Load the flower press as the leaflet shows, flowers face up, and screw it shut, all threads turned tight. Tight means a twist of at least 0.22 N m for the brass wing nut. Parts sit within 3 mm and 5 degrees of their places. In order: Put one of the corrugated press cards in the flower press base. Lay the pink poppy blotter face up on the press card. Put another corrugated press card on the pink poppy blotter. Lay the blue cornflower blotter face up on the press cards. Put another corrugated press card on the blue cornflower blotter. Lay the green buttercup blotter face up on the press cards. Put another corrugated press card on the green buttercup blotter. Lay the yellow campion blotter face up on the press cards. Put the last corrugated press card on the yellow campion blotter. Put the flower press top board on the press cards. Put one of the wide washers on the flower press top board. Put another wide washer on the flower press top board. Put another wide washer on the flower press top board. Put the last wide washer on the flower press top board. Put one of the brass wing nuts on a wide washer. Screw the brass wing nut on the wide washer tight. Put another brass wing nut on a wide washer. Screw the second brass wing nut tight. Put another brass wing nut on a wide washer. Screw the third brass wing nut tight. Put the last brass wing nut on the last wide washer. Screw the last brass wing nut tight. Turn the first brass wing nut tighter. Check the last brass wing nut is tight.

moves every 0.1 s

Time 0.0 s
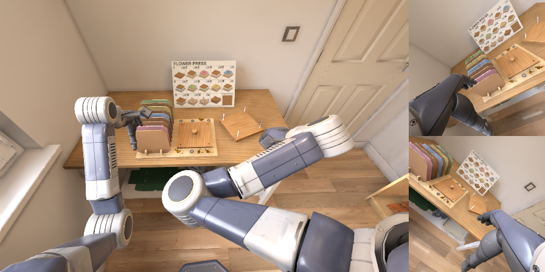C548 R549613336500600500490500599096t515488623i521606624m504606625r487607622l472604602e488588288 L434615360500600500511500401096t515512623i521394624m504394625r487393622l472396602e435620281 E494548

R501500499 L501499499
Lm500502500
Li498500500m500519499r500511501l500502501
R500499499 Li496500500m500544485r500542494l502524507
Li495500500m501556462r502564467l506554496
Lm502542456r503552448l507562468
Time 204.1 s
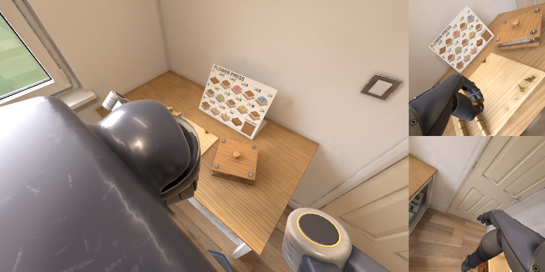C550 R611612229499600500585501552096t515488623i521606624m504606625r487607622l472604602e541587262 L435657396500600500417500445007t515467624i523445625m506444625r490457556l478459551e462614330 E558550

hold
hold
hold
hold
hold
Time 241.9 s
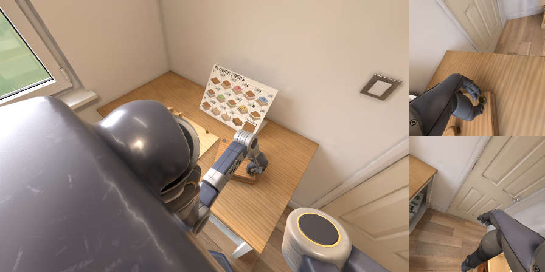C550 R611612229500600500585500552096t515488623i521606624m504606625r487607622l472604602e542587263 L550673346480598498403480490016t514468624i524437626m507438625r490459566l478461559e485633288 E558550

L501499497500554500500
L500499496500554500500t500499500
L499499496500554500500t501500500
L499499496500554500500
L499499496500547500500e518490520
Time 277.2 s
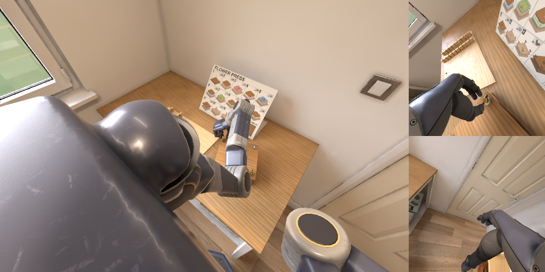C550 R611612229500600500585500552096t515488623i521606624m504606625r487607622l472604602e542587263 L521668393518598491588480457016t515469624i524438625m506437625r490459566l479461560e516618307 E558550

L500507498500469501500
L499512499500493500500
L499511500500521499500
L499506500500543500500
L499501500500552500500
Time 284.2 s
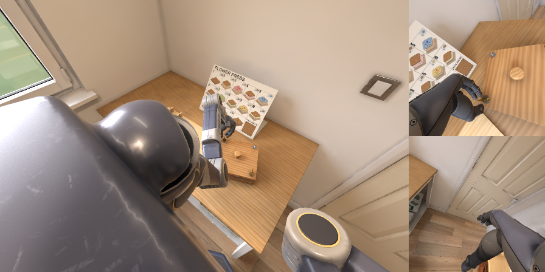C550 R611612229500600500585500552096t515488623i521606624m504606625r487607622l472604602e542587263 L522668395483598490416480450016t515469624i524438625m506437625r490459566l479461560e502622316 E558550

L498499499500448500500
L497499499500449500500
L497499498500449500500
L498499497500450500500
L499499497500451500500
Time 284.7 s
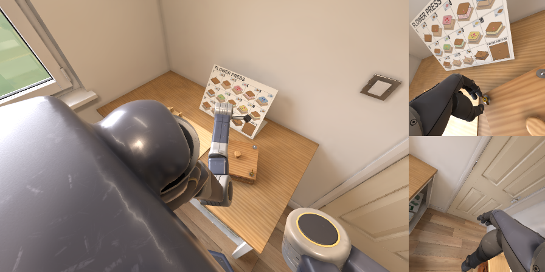C550 R611612229500600500585500552096t515488623i521606624m504606625r487607622l472604602e542587263 L521668394499598480494480402016t515469624i524438625m506437625r490459566l479461560e504626304 E558550

L499499497500450500500
L499499497500448500500
L499499497500448501500
L499499496500447501500
L500500496500447500500
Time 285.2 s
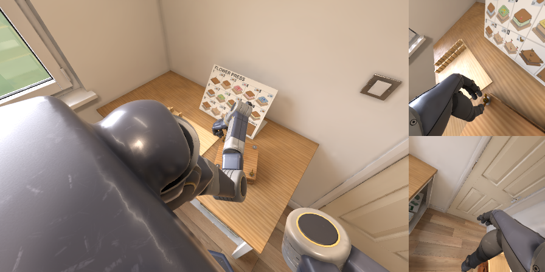C550 R611612229500600500585500552096t515488623i521606624m504606625r487607622l472604602e542587263 L521668393514598487572480434016t515469624i524438625m506437625r490459566l479461560e513620305 E558550

L501502497500451500500e522476521
L500507498500469500500
L500512499500493500500
L498511500500521500500
L498505500500543500500
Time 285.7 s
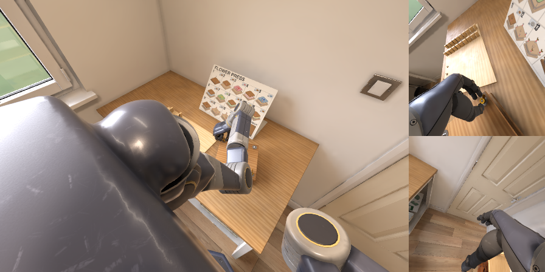C550 R611612229500600500585500552096t515488623i521606624m504606625r487607622l472604602e542587263 L521673393517598490586480453016t515469624i524438625m506437625r490459566l479461560e517617309 E558550

L499501500500552500500
L500500501500553500500
L500500501500553500500
L500499501500552499500t498499500
L501499501500550499500
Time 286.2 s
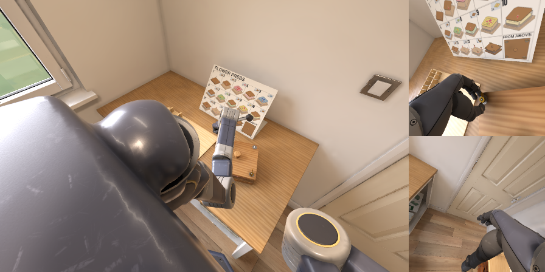C550 R611612229500600500585500552096t515488623i521606624m504606625r487607622l472604602e542587263 L521673394501598480507480402017t517469624i524437625m506437625r490459566l479461560e506625302 E558550

L501499501500549499500t497499500i500501500
L502499500500549499500i500501501
L502500499500550499500t497498500
L502500499500551499500
L502499499500552499500
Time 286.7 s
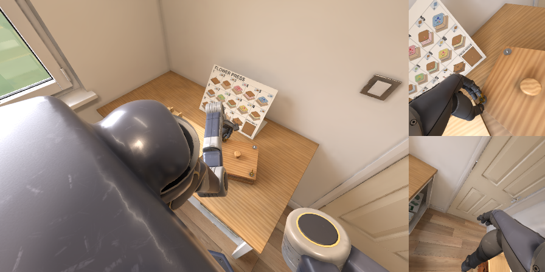C550 R611612229500600500585500552096t515488623i521606624m504606625r487607622l472604602e542587263 L522673395484598487424480438017t514469625i524437626m506437625r490459566l479461560e501624310 E558550

L502499498500553499500e499487530
L502499497501554500500i499501499
L502499497501554500500
L501499497500553500500t500499499i500501499
L500498496500553499500
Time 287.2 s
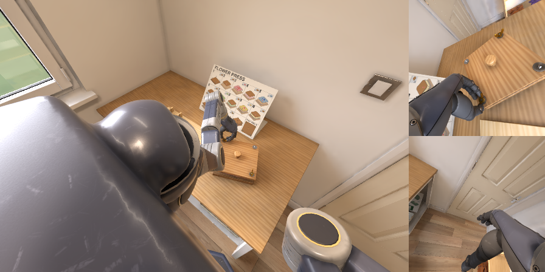C550 R611612229500600500585500552096t515488623i521606624m504606625r487607622l472604602e542587263 L523673395481598506407480532017t514469625i523437626m506437625r490459566l479461560e499616327 E558550

L500498496500550499500i500502499
L499499497500531500500t501499499i500502499
hold
L499498498500501500500
Lt500499500
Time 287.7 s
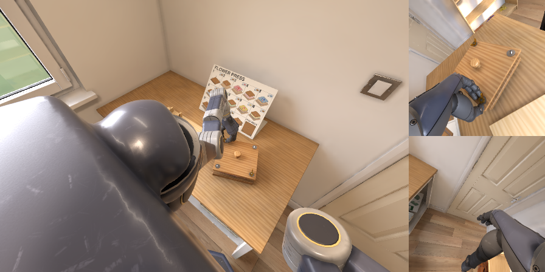C550 R611612229500600500585500552096t515488623i521606624m504606625r487607622l472604602e542587263 L523673394485598513426481564017t515469624i523437625m506437625r490459566l479461560e498609334 E558550

L499498499500496500500
L499495500500477500500t500499501
L499491500501457500500t500500501i501503500
L499488500501449500500e508520471
L499487500500448500500i500500501
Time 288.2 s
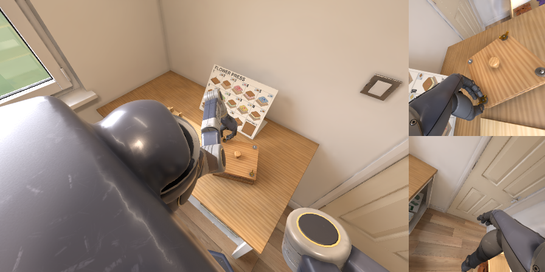C550 R611612229500600500585500552096t515488623i521606624m504606625r487607622l472604602e542587263 L523669395480598501402480507015t515468625i524440625m506437625r490459566l479461560e500616326 E558550

L498491500500447500500i500499500
L498496500500447500500
L497499500500448500500i500499500
L497499499500448500500
L498499498500448500500
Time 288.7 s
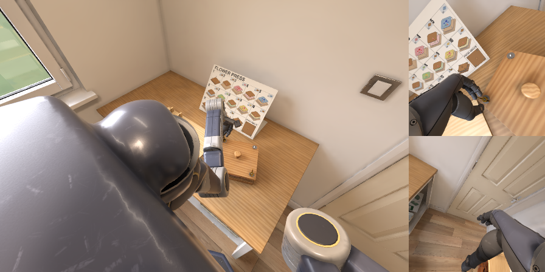C550 R611612229500600500585500552096t515488623i521606624m504606625r487607622l472604602e542587263 L521668394488598484442480421016t515468625i524438625m506437625r490459566l479461560e502624310 E558550

L498499498500449500500
L498499498500450500500
L498499497500451500500e514497491
L498499497500450500500
L499499497500449500500
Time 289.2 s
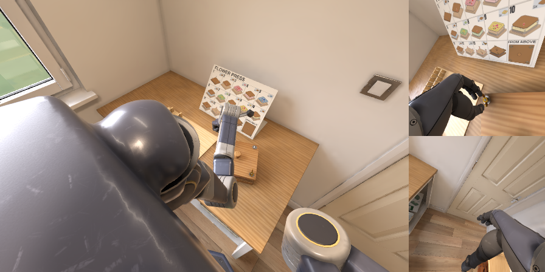C550 R611612229500600500585500552096t515488623i521606624m504606625r487607622l472604602e542587263 L521668394505598481522480404016t515468625i524438625m506437625r490459566l479461560e507625302 E558550

L500499496500448501500
L500499496500447501500
L500500497500447500500
L500502497500450500500
L500507497500469500500
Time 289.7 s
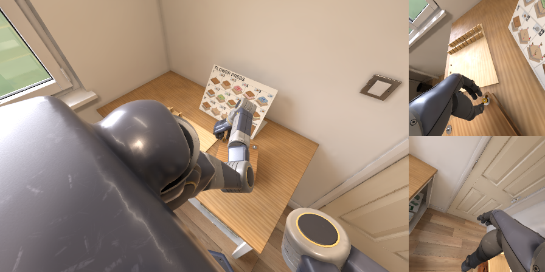C550 R611612229500600500585500552096t515488623i521606624m504606625r487607622l472604602e542587263 L522669393519598494594480471016t515468625i524438625m506437625r490459566l479461560e518616310 E558550

L499512499500493500500t500498500i500502500m500502500
L499511500500521500500t500494498i499502499l500500499
L500506500500543500500t500499500i500502500l500499500
L500502501500552500500l500499500
L499501501500554500500l500500501
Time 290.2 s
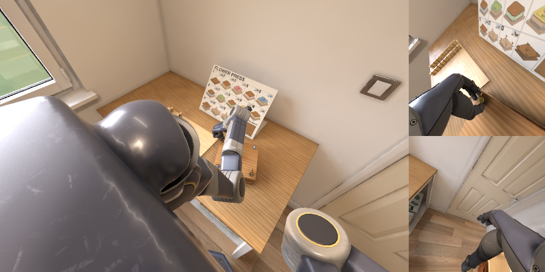C550 R611612229500600500585500552096t515488623i521606624m504606625r487607622l472604602e542587263 L521673394512598484561480423014t516468625i524439626m506439625r490459566l479460559e512621305 E558550

L500501501500553500500
L500501501500552499500
L501501501500550499500t498499499
L501500500500549499500t497498499
L502500500500549499500
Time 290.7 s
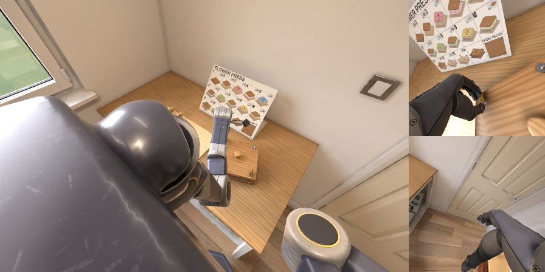C550 R611612229500600500585500552096t515488623i521606624m504606625r487607622l472604602e542587263 L521674394494598481471480406015t516468625i524438626m506439625r490459566l478461560e503626304 E558550

L502500499500550500500t497497499e497496516
L502500498500551500500t497497499i500503499
L502500498500553499500
L503500498500554499500t497497499
L503500497500554500500
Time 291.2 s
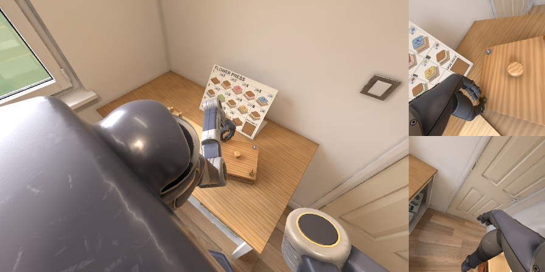C550 R611612229500600500585500552096t515488623i521606624m504606625r487607622l472604602e542587263 L523674395481598494406480473015t516469625i524439625m506439625r490459566l478461560e501622316 E558550

L502499496500554500500t497496499i500503499
L501499496500554500500t498496499i500502499
L500500496500553500500t499493498i500503499m500502499r500500499l501500499
L499499496500549499500t499489497i499505499m500504499r500500497l501500497
L499499496500531499500
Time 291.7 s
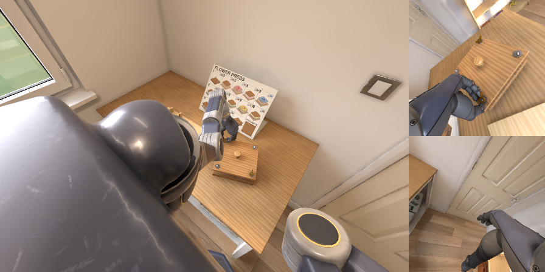C550 R611612229500600500585500552096t515488623i521606624m504606625r487607622l472604602e542587263 L523674395485598512423481560014t519469625i523438626m506442624r490459564l479461558e498611333 E558550

L499500497500511500500t496491497r500500497l501500497
Lr500500497l501500497
hold
L499500498500498500500t496494499i501504499
L499500498500485501500t499498500i500501500r500500501l500500501
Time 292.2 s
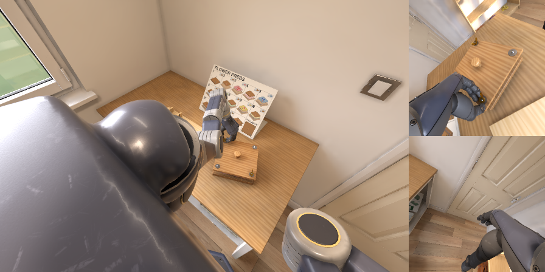C550 R611612229500600500585500552096t515488623i521606624m504606625r487607622l472604602e542587263 L523674395485598512423481561013t518469625i523438626m506443624r490460561l479461555e498609335 E558550

L499500499501472501500t500501500i500499500m500499500
L498499499501466500500
L498498500501462500500e506515479
L499495501501456500500t501500500
L498491501500450500500t499499500m500497501r500500502l500500502
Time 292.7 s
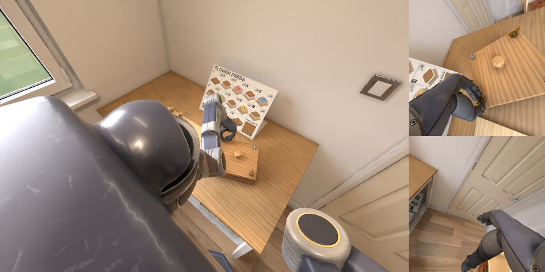C550 R611612229500600500585500552096t515488623i521606624m504606625r487607622l472604602e542587263 L523673395480598498402480493015t519469624i523437626m506442624r490460562l479461556e500618323 E558550

L497487501500447500500t498499500i501500500m500496501
L497486500501446500500t497500500r500500502
L497490499501447500500r500500502l500500502
L497495498500448500500r500500502
L497498498500449500500t499500500
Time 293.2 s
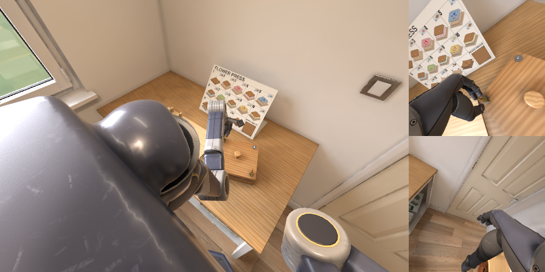C550 R611612229500600500585500552096t515488623i521606624m504606625r487607622l472604602e542587263 L521668394491598483454480413016t516469624i524437626m506438625r490460565l479461559e502625308 E558550

L498499498500449500500e511501485
L499500498500450500500
L500500498500450500500
L500500497500448500500
L500500497500448501500
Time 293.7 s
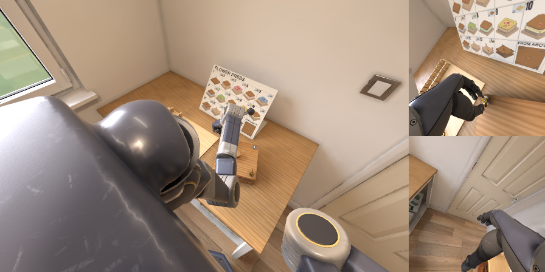C550 R611612229500600500585500552096t515488623i521606624m504606625r487607622l472604602e542587263 L521669394508598482537480409016t515469624i524437626m506438625r490460566l479461560e509624303 E558550

L500500496503449503500
L502499495506450507500
L503499496507451511500
L503499497506455513500
L501505499503472509500
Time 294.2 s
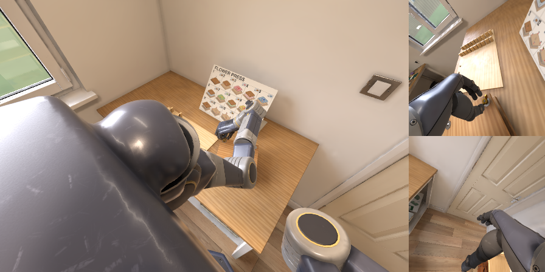C550 R611612229500600500585500552096t515488623i521606624m504606625r487607622l472604602e542587263 L523669393501600499598499479016t515469624i524437626m506438625r490460566l479461560e520613312 E558550

L500513499501490503500t500498500i500502500m500501500
L499511498t500495499i500503499
L499503498500502499500t500498500i500502500
L498500499500516500500i500501500
L499500499500533500500
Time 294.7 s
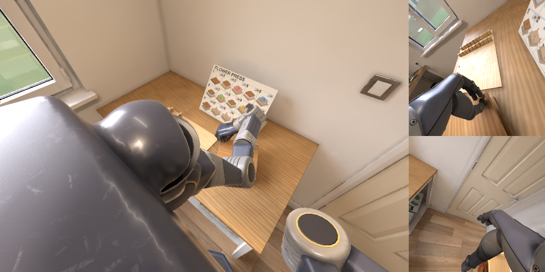C550 R611612229500600500585500552096t515488623i521606624m504606625r487607622l472604602e542587263 L522673393499600499594500467012t515466624i524439626m506439625r490460566l479461560e519613313 E558550

L499500499500541500500
L498499499501542499500
L499499500501536499500t498499500i500502499
L500499500500529500500t495498499
L501499500500518500500t493497499i501504499
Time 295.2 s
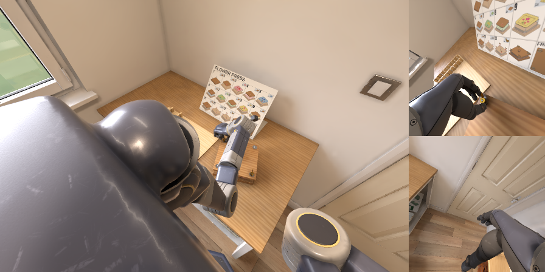C550 R611612229500600500585500552096t515488623i521606624m504606625r487607622l472604602e542587263 L522673393500600500555500416016t521469625i523437626m506439625r490460566l479461560e507626298 E558550

Lt492497499
Lt491496499i501505499
Lt490496498i501505498
Lt489495498
Lt488495498i501506498
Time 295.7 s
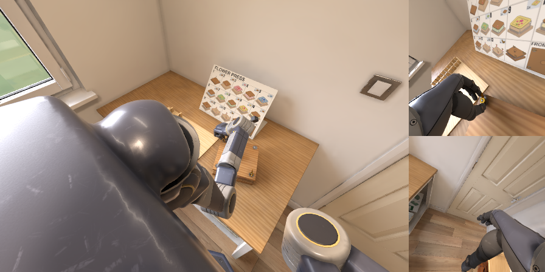C550 R611612229500600500585500552096t515488623i521606624m504606625r487607622l472604602e542587263 L522673393500600500553500415015t519469625i524438626m506439625r490460566l479461560e505627297 E558550

Lt492496499i500504499
Lt496493498m500502499r500500499l500500499
Lt498490497i499505498m500504498r500500497l501500497
L499499499500510500500
L498499500500525500500i499506498r500500497
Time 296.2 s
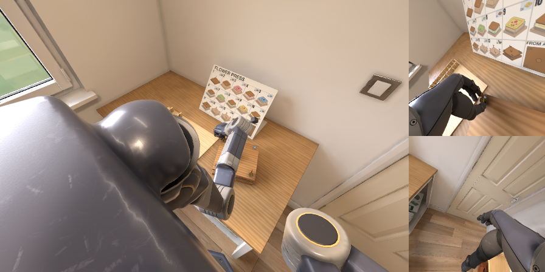C550 R611612229500600500585500552096t515488623i521606624m504606625r487607622l472604602e542587263 L522673393500600500543500410013t521467624i524437625m506443623r490460563l479461557e504627297 E558550

L498499500501525500500t496493498i499506499r500500497l501500497
L499499499501512500500
Lt493492498m500500501r500500497
L500499499r500500497l500500498
hold
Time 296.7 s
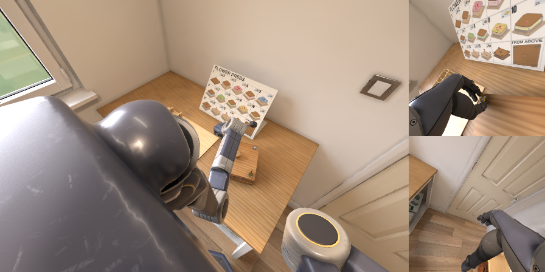C550 R611612229500600500585500552096t515488623i521606624m504606625r487607622l472604602e542587263 L522673394500600500528500404013t523467624i523437626m506443624r491460559l479461554e500629294 E558550

hold
L499499498500479500500t494492498l500499499
L500500498500457500500t494495498i500505498m500499500r499499501l500500501
L501500498500450500500t493499500i501501500m500496501r500500502l501501502
L500498498500453500500t495503500i501498500m500495501r500500506l500501505
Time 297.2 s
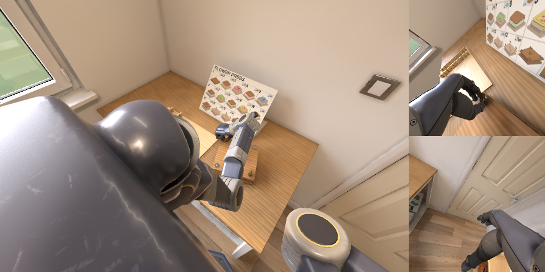C550 R611612229500600500585500552096t515488623i521606624m504606625r487607622l472604602e542587263 L522674393500600500578500437010t517466624i523440625m506441625r490460560l479461554e510623301 E558550

L500493499500470501500e524480520
L499488499r500500503e512491507
L499484498500499500500r500500502l500500502
L499481498r500500502
L500483499
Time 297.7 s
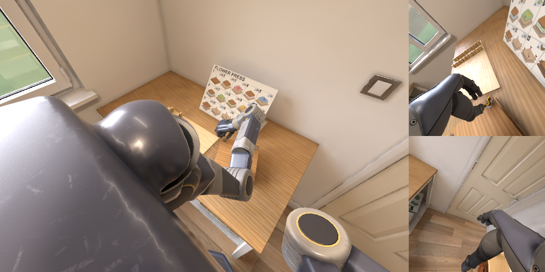C550 R611612229500600500585500552096t515488623i521606624m504606625r487607622l472604602e542587263 L522666393500600500588500452016t515469624i524438625m506438625r491460565l479461559e518618306 E558550

L500487499l500500501
L500493499
L500497499
hold
hold
L487502493500496500500t500505500i500495500m500495500
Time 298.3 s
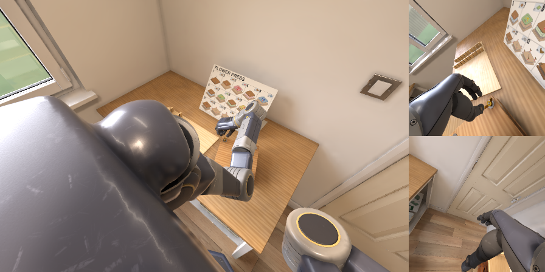C550 R611612229500600500585500552096t515488623i521606624m504606625r487607622l472604602e542587263 L522664393499600500588500452016t515469624i524438625m506438625r491460566l478461559e518618306 E558550

L473505487500491500500
L460508481500486500500i500496500
L451510477500483500500
L445511474500481500500
L443511473500480500500
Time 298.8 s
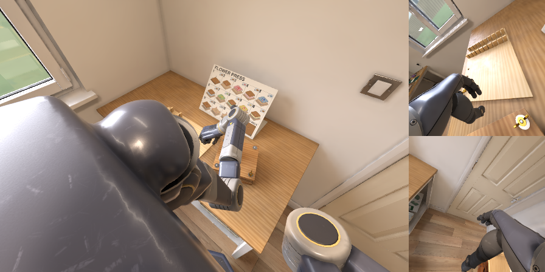C550 R611612229500600500585500552096t515488623i521606624m504606625r487607622l472604602e542587263 L503668384500600500596500473025t515473624i524433625m506433625r491460566l478461559e509624299 E558550

L443512474500480500500
L444512474500481500500e485507491
L447511475500482500500
L452509477500483501500
L463507482500487501500
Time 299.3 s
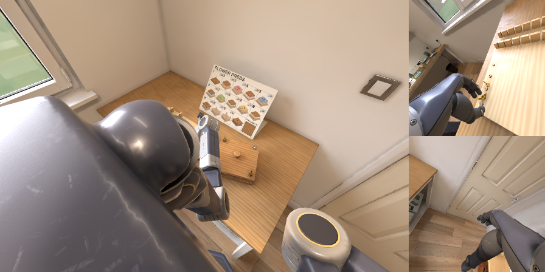C550 R611612229500600500585500552096t515488623i521606624m504606625r487607622l472604602e542587263 L472675371500600500600500510025t515473624i524433625m506433625r491460566l478461559e500629294 E558550

L475505487500491500500
L487502493500495500500
hold
L500499499
hold
hold
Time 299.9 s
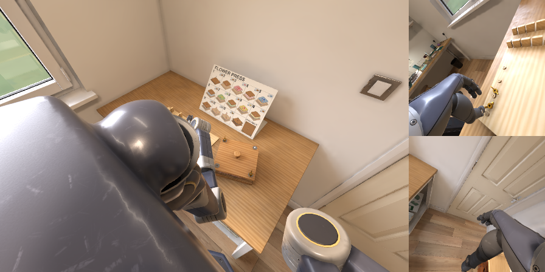C550 R611612229500600500585500552096t515488623i521606624m504606625r487607622l472604602e542587263 L463677367500600500598500521025t515473624i524433625m506433625r491460566l478461559e499630294 E558550

hold
L501509500500497500500t500498500i500501500m500501500
L502518501500494500500t501494499i499503499m500503499r499500498l501499498
L502518501500495500500t500499500i500501500m500501500r499500500l500499500
L502515500500497500500t500495499i500502499m500503499r500500499l500499499
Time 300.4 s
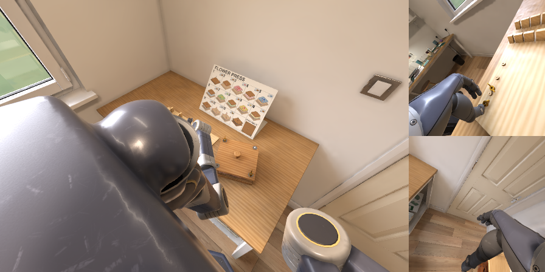C550 R611612229500600500585500552096t515488623i521606624m504606625r487607622l472604602e542587263 L464683367500600500596500527020t516470624i523435625m506435625r490460565l479461558e500629297 E558550

L500513499t500501500i500499500m501500500r500500501l500500501
L500512499t500496499i500501500m500502499r500500499l501500499
L500511499t500495499i500502500m500502499r500500497l501500497
L500510499l501500497
L500506499t500505501i500499500m500498501r500500502l500500502
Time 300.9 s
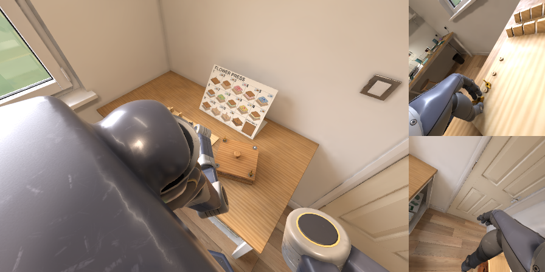C550 R611612229500600500585500552096t515488623i521606624m504606625r487607622l472604602e542587263 L464690367500600499596500528013t515465623i524437625m506437624r490460562l479461556e500629298 E558550

Li500498501r500500502l500500502
Lr500500502
Lt500505502r500500501l500500501
hold
Lt499502501i500498500
Li500499500
Lt500495500i500505500m500504500
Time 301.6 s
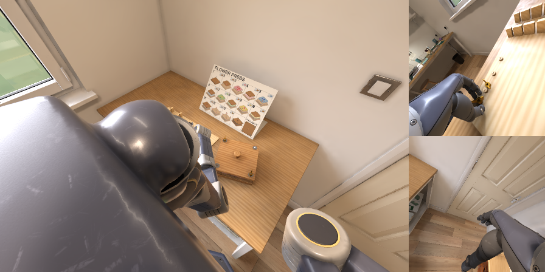C550 R611612229500600500585500552096t515488623i521606624m504606625r487607622l472604602e542587263 L464690368500600500596500528022t515471625i524434625m506435625r490460566l479461559e500629298 E558550

Li500505500
Lt500494500i500505500m500504500
Lt500493499i500506500m500504500
Lt500493499m500504500
Lt500494499i500506499m500505500
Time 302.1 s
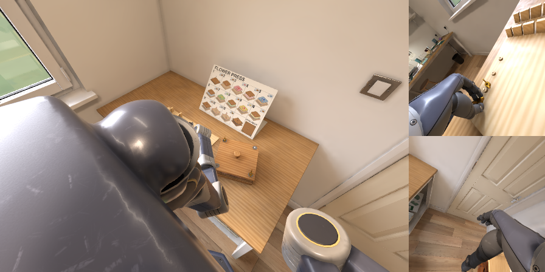C550 R611612229500600500585500552096t515488623i521606624m504606625r487607622l472604602e542587263 L464690368500600500596500528009t515466625i524442626m506441625r490460566l479461559e500629298 E558550

Lt500499500i500501500m500505500
Lt500495498i499503499m500501499
Lt501491497i499504499m500502498r500499498l500500498
Lt501489497i499505498r500500497l501500497
Lm500503498
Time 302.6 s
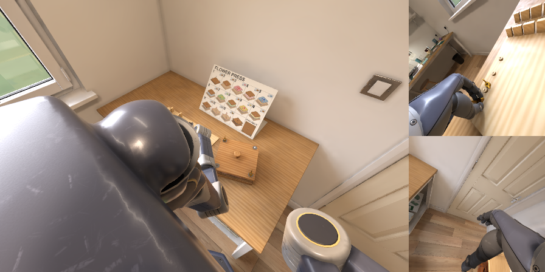C550 R611612229500600500585500552096t515488623i521606624m504606625r487607622l472604602e542587263 L464690368500600500596500528007t515464624i524444625m506441625r490460564l479461557e500629298 E558550

Lr500500497l501499497
Lr500500497
Lm500504499l500500498
Lr500500497l500500498
L499497499
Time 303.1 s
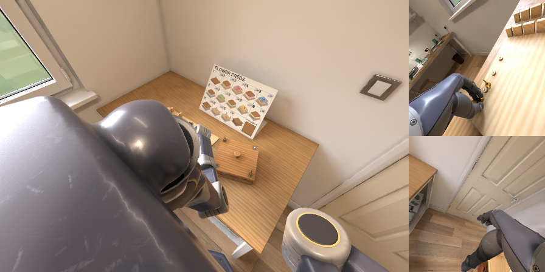C550 R611612229500600500585500552096t515488623i521606624m504606625r487607622l472604602e542587263 L464690368500600500596500528007t515464624i524444625m507441625r490460560l479460554e500629298 E558550

L499490498t501492497r500499497l500499498
L499479499
L500470500
L502469508500508500500r499499499l500499499
L506474521500519500500
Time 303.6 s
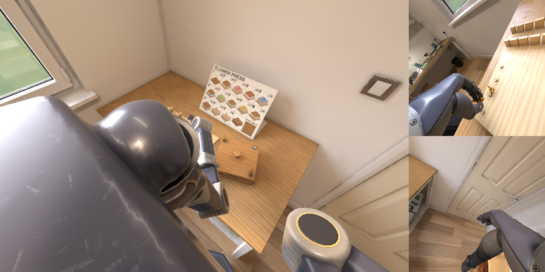C550 R611612229500600500585500552096t515488623i521606624m504606625r487607622l472604602e542587263 L465677371500600500598500519007t515464624i524444625m507441625r490459557l478459552e501628297 E558550

L509481529501527500500
L512486532501531500500t502492498r500499499l500500499
L515490531500532500500
L519490529500532500500
L522490527501532500500
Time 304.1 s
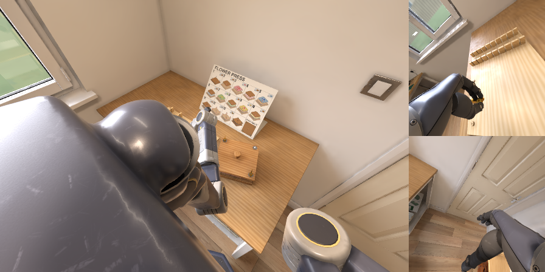C550 R611612229500600500585500552096t515488623i521606624m504606625r487607622l472604602e542587263 L474671388500600499592500461007t515464624i524444625m507442625r490458556l478458551e500628299 E558550

L524490525501532500500
L526490522500532500500
L528491521500532499500
L530491519501532499500
L532491516501532500500
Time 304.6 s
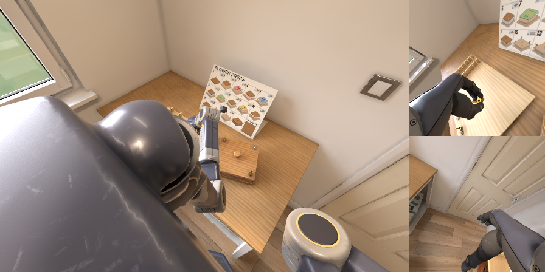C550 R611612229500600500585500552096t515488623i521606624m504606625r487607622l472604602e542587263 L489666400500600500553500415007t515464624i524444625m507442625r490458556l478458551e499628300 E558550

L534492513501532500500
L535492511500532500500
L535493509500531500500
L536493507501531499500e505496509
L537494504500532499500
